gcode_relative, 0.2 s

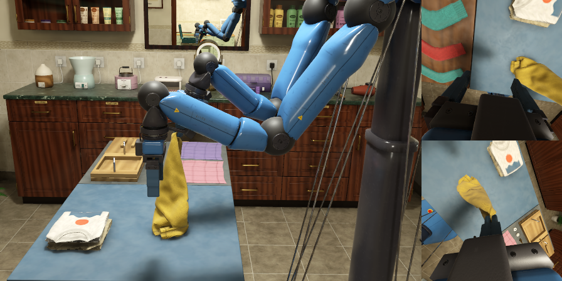R 539 -20 279, 37 7 -93, 89 -33 32, 3. L 584 248 221, 0 0 -100, 0 -100 0, 94. Base. Camera 473 1234 644, -3 -95 -30, -100 2 2

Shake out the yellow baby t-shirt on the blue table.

T1 G91 G1 X-2.6 Y-21.9 Z-12.1 A0.1 B2.3 C-2.0 S0.0
